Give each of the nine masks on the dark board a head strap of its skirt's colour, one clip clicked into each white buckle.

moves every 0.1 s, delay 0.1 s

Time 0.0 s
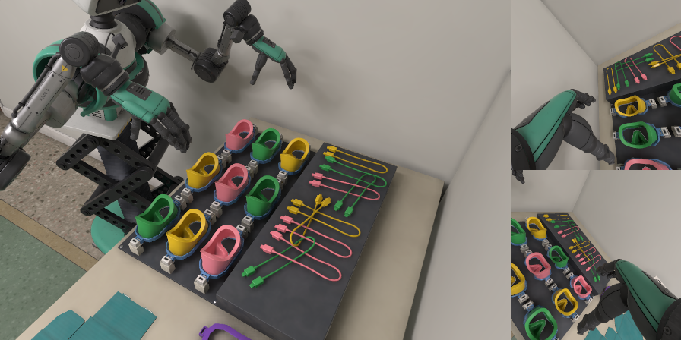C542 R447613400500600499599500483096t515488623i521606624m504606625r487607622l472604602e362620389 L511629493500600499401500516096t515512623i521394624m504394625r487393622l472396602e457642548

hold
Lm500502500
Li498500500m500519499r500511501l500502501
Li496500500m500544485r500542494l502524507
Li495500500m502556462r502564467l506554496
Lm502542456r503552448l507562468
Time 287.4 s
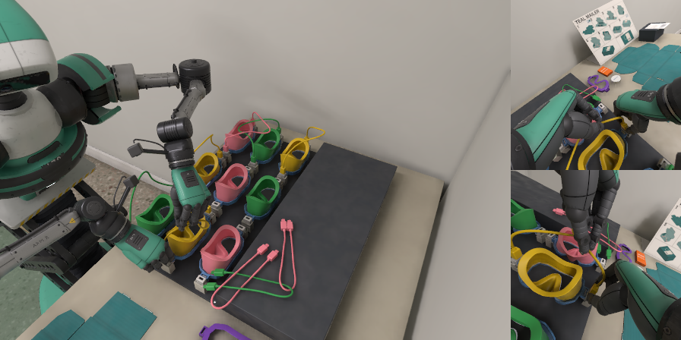C542 R443684373514597520588497452001t519536623i516560625m506544563r489543557l478542552e356633311 L454661382477595480437501578000t515461626i517447626m506456571r490460563l479461557e452627496

Lm500500497r500500497l500500498
Lm500500497l500500498
Lm500500497r500499498l500499498
hold
Lr500499499l500499499
Lr500499499
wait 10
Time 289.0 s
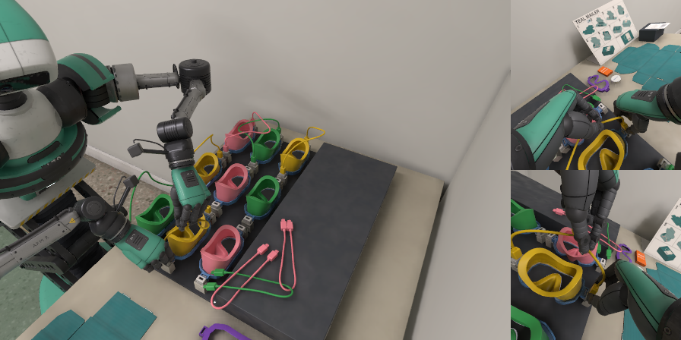C542 R443684373514597520588497452001t519536623i516561625m506544563r489543557l478542552e356633311 L454661382477595480437501578000t515461626i517446626m506456567r490458559l478459554e452627496

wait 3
R500500500t502516494i503483494
R500500499t500499500i500499500
Ri500501500
Rt500499500i500501500
Rt500499500i500502500
Rt500498500i500502500
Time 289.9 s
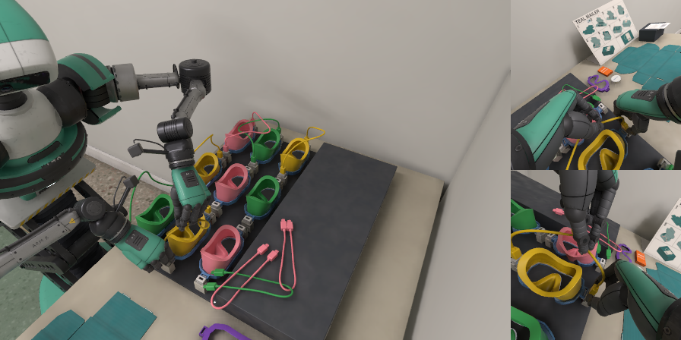C542 R443684373514597520588497452005t519533624i516563626m506544563r489543557l478542552e356633311 L454661382477595480437501578000t515461626i517446626m506456567r490458559l478459554e452627496

R500499500499500500500t498494500i499505500m500500503r500500502l500499502
R500498500t497493500i499504500m500499504r500500504l500500503
R501494500498500501500t497495501i499502500m500498505r500499504l500499504
R502490501496501503500m500500506
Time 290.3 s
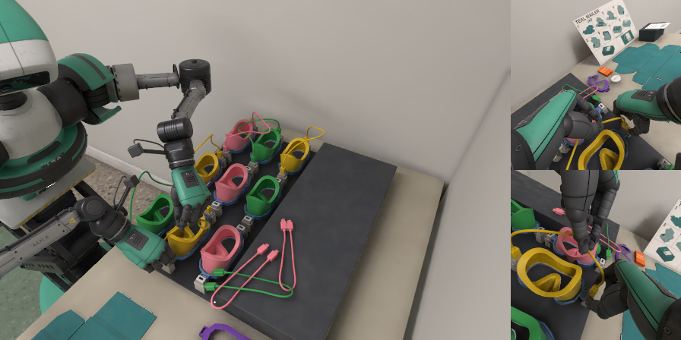C542 R443683373513597519588497452013t516527624i515567626m506543567r490542560l478541554e357632312 L454661382477595480437501578000t515461626i517446626m506456567r490458559l478459554e452627496

R503486501495501504500t499500500r501497504l501498504
R503486501495501504500m500500504e513487505
R502487501495501503500m500500502r500498503l501499503
R501490501496501503500m500500502r500500502
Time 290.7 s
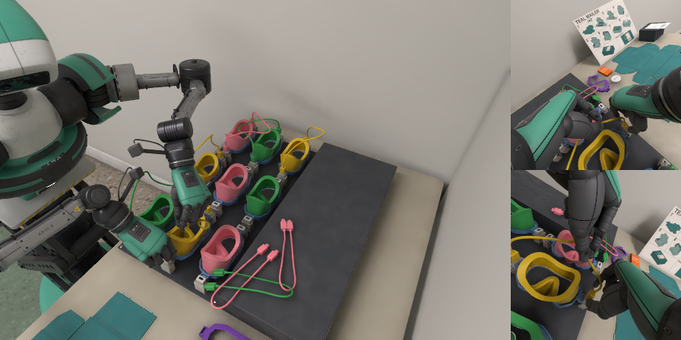C542 R444678373509599512587498451013t516527624i515567626m506543572r490539564l479539558e362628314 L455661382477595480437501578000t515461626i517446626m506456567r490458559l478459554e452627496

R500494501m500501502
Rr500501501
hold
Rr500500501
hold
R500500499t500505500i501494500
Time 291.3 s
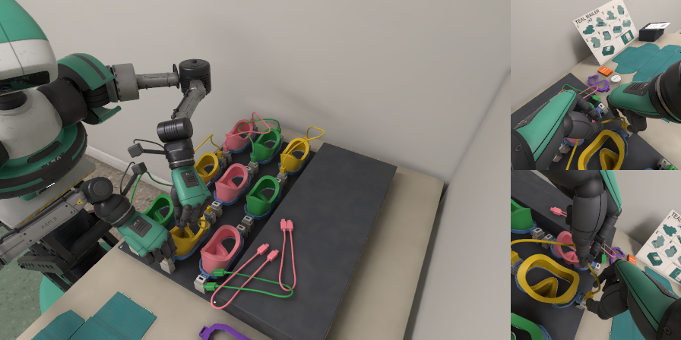C542 R444677373507599510587499450013t516527624i515567626m506544574r490540566l479539559e363627314 L454661382477595480437501578000t515461626i517446626m506456567r490458559l478459554e452627496

Rt500509500
R499500499t500506500i501493499
R498500499t499503500i500494500
Rt500499500i500499500
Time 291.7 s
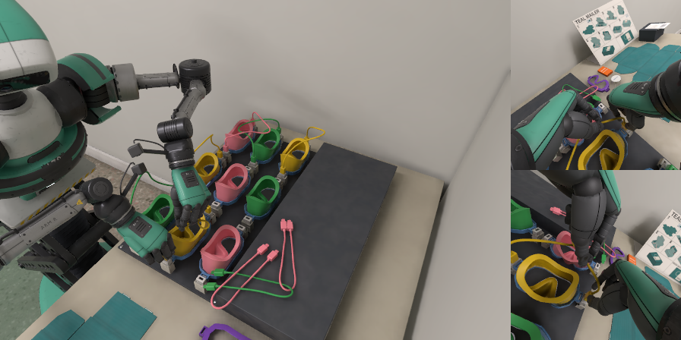C542 R443677373507599510587499450003t516534624i516559625m506544574r490540566l479539559e363627314 L455661382477595480437501578000t515461626i517446626m506456567r490458559l478459554e452627496

Rt500504499i501495499r500500499
R500501500t500501500i500499500r500501500
Rt500503499i500496499
Rt500509497i501490496m500500498r500501498l500500498
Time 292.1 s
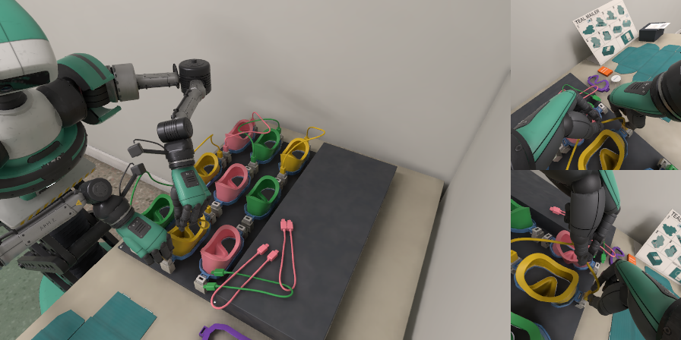C542 R443677373507599510587499450000t515536624i516557625m506544574r490540566l479539559e362627314 L455661382477595480437501578000t515461626i517446626m506456567r490458559l478459554e452627496

Rt501516494i503482493m500500497r500500497l501500497
Rt501517494i503483493m500500497
Rm500500497r500500497l501501497
Rm500500497r500500497
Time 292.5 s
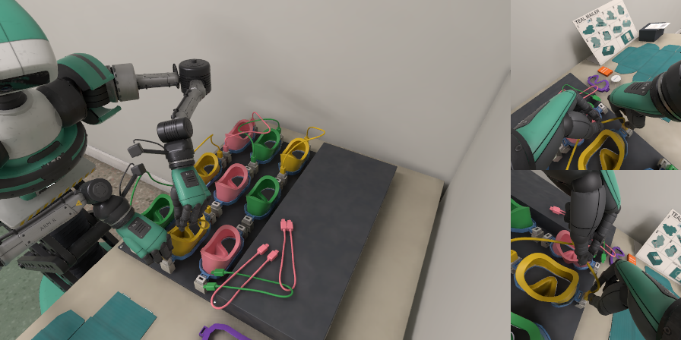C542 R443677373507599510587499450000t516537623i516554625m506544571r490540563l479539556e362627314 L454661382477595480437501578000t515461626i517446626m506456567r490458559l478459554e452627496

R500501500t501514495i503486494m500500497l500500498
R499504502t501512496i502488495m500500497r500500497l500500498
R498507503t501510497i502490496m500500497l500500498
R498510503t500508498i501491497m500500497r499501497l500501498
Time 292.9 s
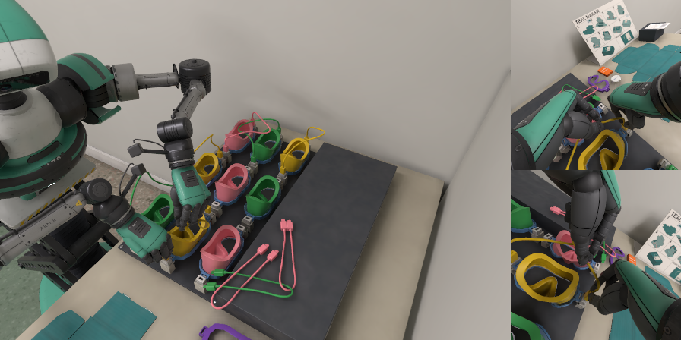C542 R443677373508599510587498450000t516538623i517554625m507544567r491541559l479540553e362628314 L454661382477595480437501578000t515461626i517446626m506456567r490458559l478459554e452627496

R498513501i501492497m500500497l500501498
R498516501t500507498m500500497r500501498
R498519500t500506498i501493498m500501498r500501498l500501499
R498519500
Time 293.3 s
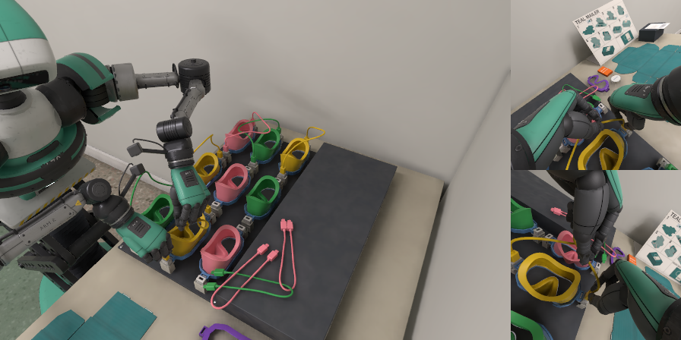C542 R443679373509599510587497450000t516537623i516553624m507544563r490542557l478541551e362629314 L454661382477595480437501578000t515461626i517446626m506456567r490458559l478459554e452627496

R499514501r500501499
R499508501t500509497i501492497
R499503501r500501500
R499502500t500509498
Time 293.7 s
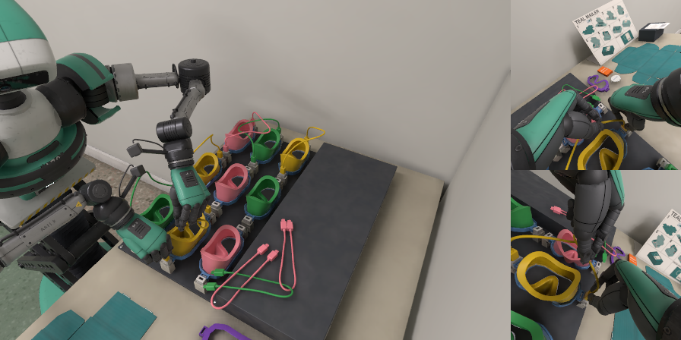C542 R443679373508599510587498450000t516537623i517553625m507545563r490542556l478541551e363629314 L454661382477595480437501578000t515461626i517446626m506456567r490458559l478459554e452627496

R499502500
hold
Rt500507498i501493498
Rt500504499i501495499
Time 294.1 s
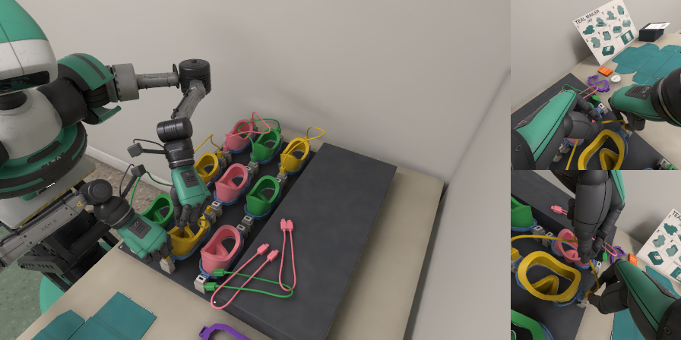C542 R443678373508599510587498450000t516537624i517553625m507545563r490543556l478541551e363629314 L454661382477595480437501578000t515461626i517446626m506456567r490458559l478459554e452627496

R500502500t500503499i501496499m500500501r500500501l500500501 Lt501492497i501507498
Rt500500499i500501500m500498503r500498503l501499503 Lt500500498i500500499m500500503r500500502l500500502
R499501500t499496500i499507500m500499508r500499505l501497505 Lt500508499i499491500m500500506r500500504l501502503
R499500500t499495500i498508500m500499509r500498507l500499504 Lt500511499i498487499m500500506l501502504
R499498499t499495501i498509501r500499506l500499503 L500498500t500511500i498487499m500500505r499500503
R500496499t500498501i499505501m500499503r500499505 L500494500t500506500i499493499l500500502
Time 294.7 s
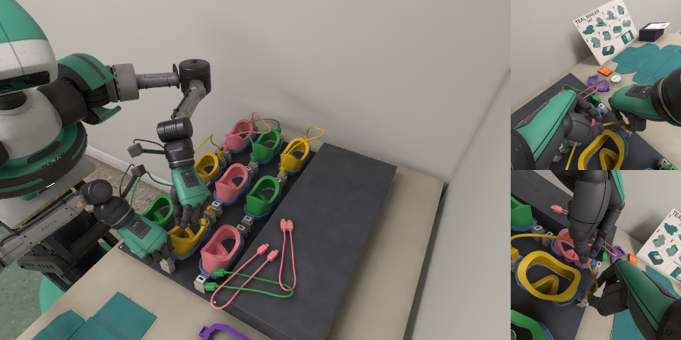C542 R443678373507599510587499450004t515533624i516560625m507544572r490541563l478539556e362629314 L454661382477595480437501578006t515468624i516439626m506457573r490459563l479461557e452627496

R499490499i500502500m500500502r500500502l500500502e499492499 L501488502500499500500r500500502
R499483498r500500501 L502482505500498500500l500500501
R497472495500498499500i500499500l500500502 L507478513501495499500r500501501l500500501
R496463492502496499500 L512477523502492499500r500501501
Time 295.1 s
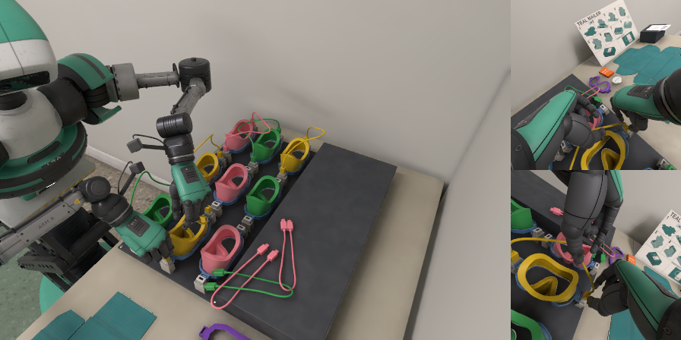C542 R443674373508599510587499450006t515532625i515562625m507544574r490540566l478539558e361625313 L455656383478595480436501577012t515472624i515435625m507457575r490459565l479461559e452625497

R494456489504493499500 L517479531503489498500
R493453488505489499500l501500501e474484489 L519481535503487498500
R493457488505489498500e475487491 L518486532503488498500
R495468490504492499500e480491493 L513490523502492499500
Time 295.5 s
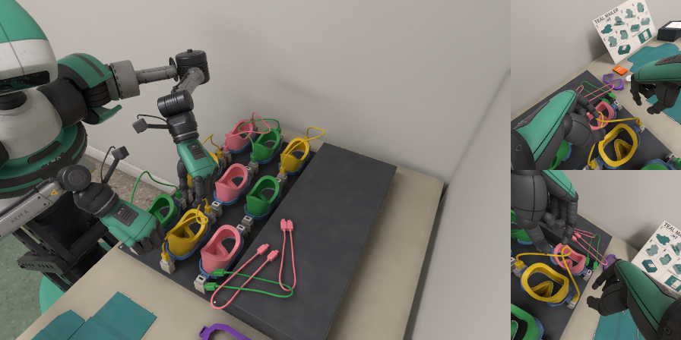C542 R440656368508598516592499461006t515532625i515562626m507544574r490540566l479539559e352619309 L462648396483597480425501566012t515473625i515435625m507457575r490460566l479461559e448622506

R497481494503495500500 L507494513502495499500
hold
R500499500500499500500 L501500501
hold
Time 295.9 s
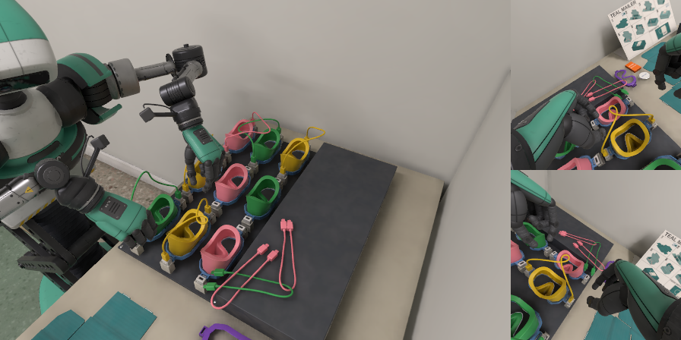C542 R439650367507598520594500466006t515532625i515562626m507544574r490540566l479539560e349618308 L465646401485597481421500561012t515473625i515435625m507457575r490460566l479461559e447621508

hold
hold
B504501501
B510502502
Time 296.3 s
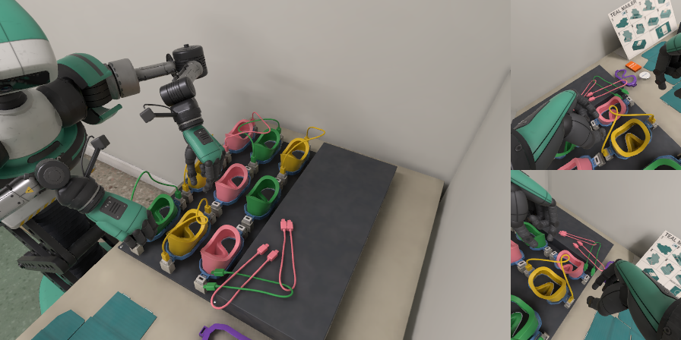C542 R439650367507598519594500466006t515532625i515562626m507544574r490540566l479539560e350618308 L465646401486597481421500561012t515473625i515435625m507457575r490460566l479461559e447621508

B519504504
B526506506
B532508508
B536509508
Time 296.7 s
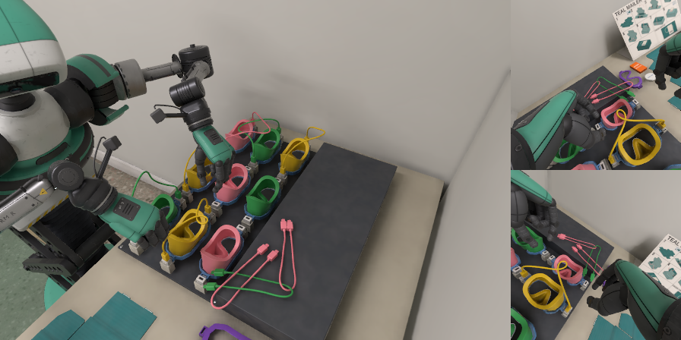C542 R450650365507598519595500468006t515532625i515562626m507544574r490540566l479539560e361618306 L475646400486597481420500560012t515473625i515435625m507457575r490460566l479461559e455621507

B538509508
B538509508
B536509509
B533508508
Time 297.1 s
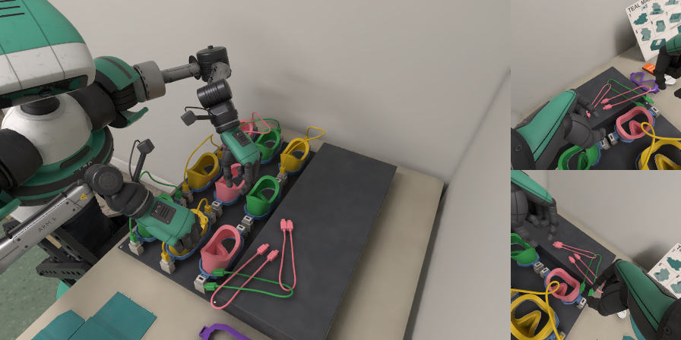C542 R466650364506598520595500470006t515532625i515562626m507544574r490540566l479539560e379618302 L491646399486597481418500558012t515473625i515435625m507457575r490460566l479461559e469621505

B528506507
B522505505
B514503503
hold
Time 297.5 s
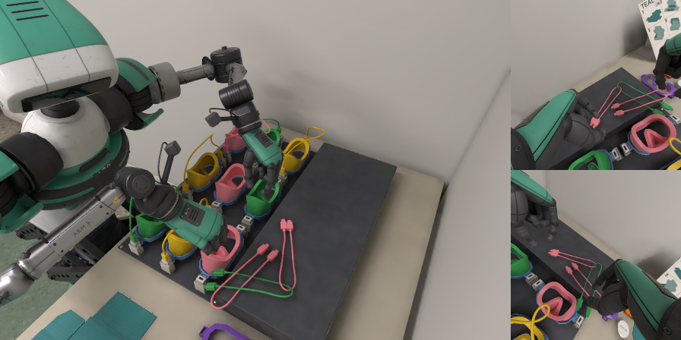C542 R477650363506598520596500471006t515532625i515562626m507544574r490540566l479539560e390618300 L501646398486597480418500557012t515473625i515435625m507457575r490460566l479461559e477621505

hold
hold
hold
hold
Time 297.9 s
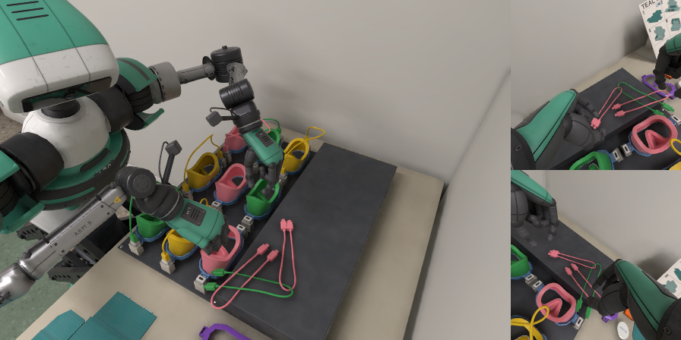C542 R476649363506598520596500471006t515532625i515562626m507544574r490540566l479539560e390618300 L500646398487597480418500557012t515473625i515435625m507457575r490460566l479461559e477621504

hold
hold
hold
R502501499499496500500 L499501499
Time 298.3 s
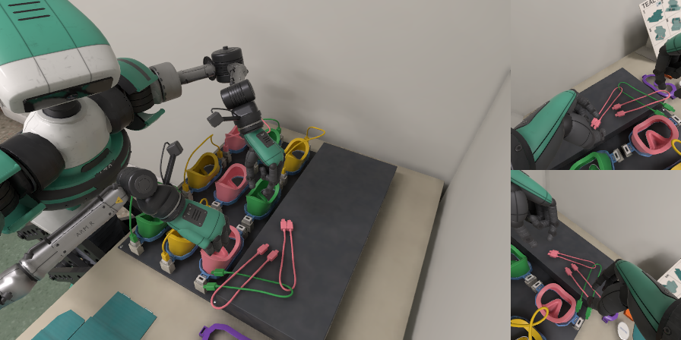C542 R477650363506598520596500471006t515532625i515562626m507544574r490540566l479539560e390618300 L500646398486597480418500557012t515473625i515435625m507457575r490460566l479461559e477621504

R505504498497491500500 L500504497501501499500
R511508495495484501500 L500509493502502499500
R515511493493477501500 L500512491503502498500
R518514491491471500500 L500516488503503497500
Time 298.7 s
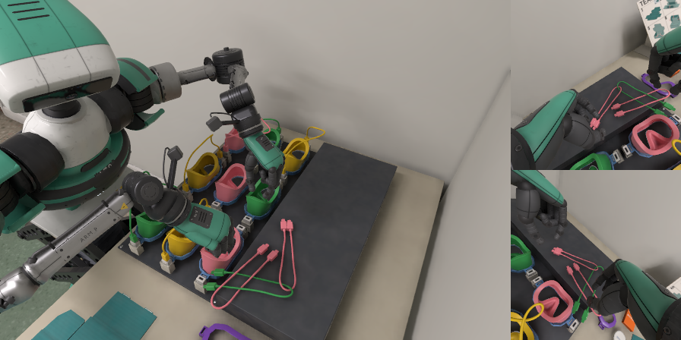C542 R480653361501599514600500491006t515532625i515562626m507544574r490540566l479539560e391620300 L501649396488598483419500558012t515473625i515435625m507457575r490460566l479461559e478622502

R519516491490468499500 L500519485504504496500
R519516490490467497500e509506504 L501523482504505496500
R519517490490466496500 L501526480505505496500
R519516490490466495500 L501527479505505495500
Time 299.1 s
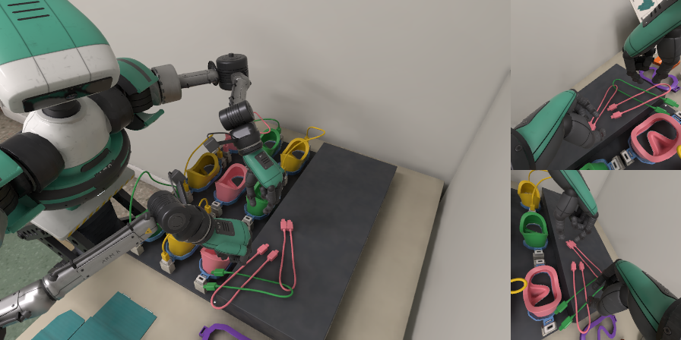C542 R488659357499600500593501535006t515532625i515562626m507544574r490540566l479539560e395623302 L501658390492599489422500563012t515473625i515435625m507457575r490460566l479461559e482624495

R518517490490466494500 L500527479505505495500
R518516489491466492500 L500525480505505495500
R518517489492467491500 L500522483504504495500
R516516490493469491500 L500518486503503496500
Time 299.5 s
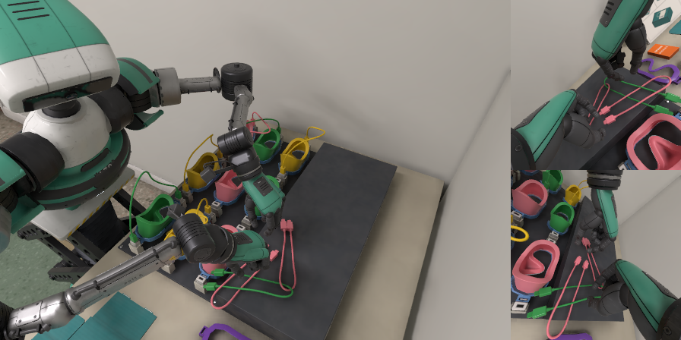C542 R496666352510599489568501574006t515532625i515562626m507544574r490540566l479539560e400628305 L502668382498600497427500568012t515473625i515435625m507457575r490460566l479461559e484627486

R514514491494472492500e511509507 L500514489502502497500e503501488
R511510493496479494500 L500509492501502498500
R507506495498486495500 L500505496
R503503498499493497500 L499503498
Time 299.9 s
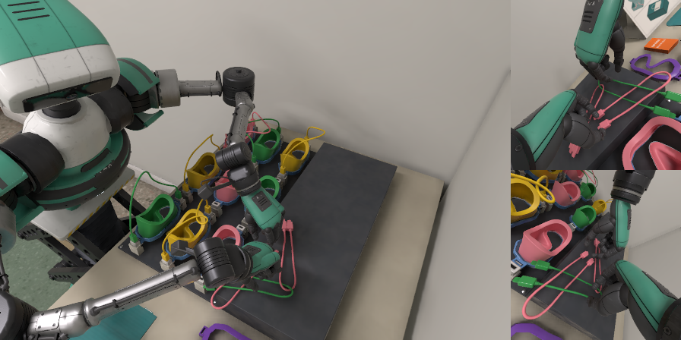C542 R501671349522597488542501591006t515532625i515562626m507544574r490540566l479539560e403631307 L502673378500600499429501570012t515473625i515435625m507457575r490460566l479461559e485628482

hold
hold
hold
R500503500 L500503501
R500507500 L500506501
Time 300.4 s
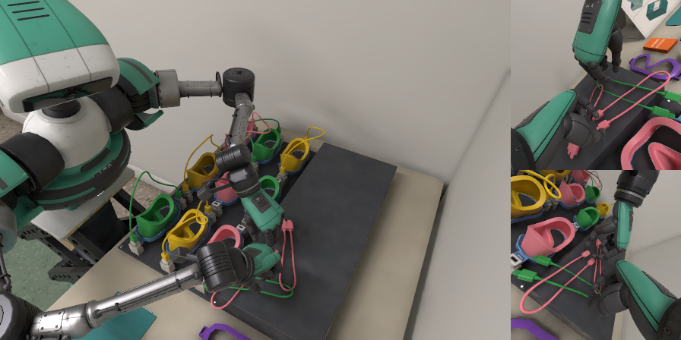C542 R501671349523597488540501592006t515532625i515562626m507544574r490540566l479539560e403632307 L502673378501600499429501570012t515473625i515435625m507457575r490460566l479461559e485628482

R500513500 L500510501
R501515500 L500512501
R500516501 L500512501
R500513501 L500510500
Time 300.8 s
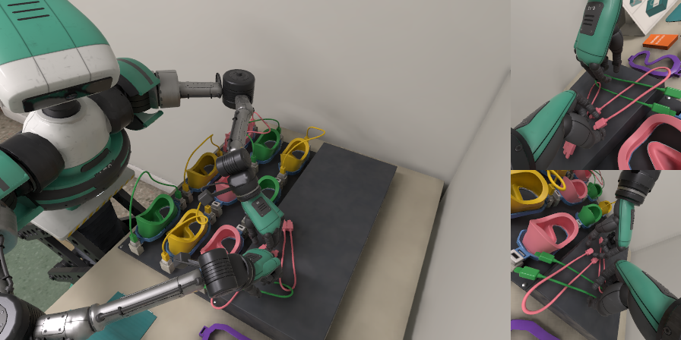C542 R502677349523597489540501592006t515532625i515562626m507544574r490540566l479539560e403634307 L502678379500600499429501570012t515473625i515435625m507457575r490460566l479461559e485630482

R500510500 L500506500
R500507500 L500504500
L500501500
hold
